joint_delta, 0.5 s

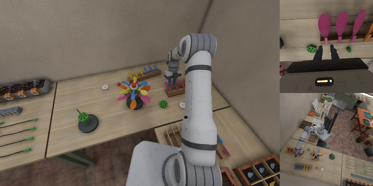R joints -7 54 81 -7 61 -18, 630 47 100, -27 -14 -95, 49 -87 -1, 26. Torso joints 598. Base. Head 11 53. Camera -3 165 801, 59 12 -80, 20 -98 0

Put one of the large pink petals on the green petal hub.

R500513501499483505500 B500500500
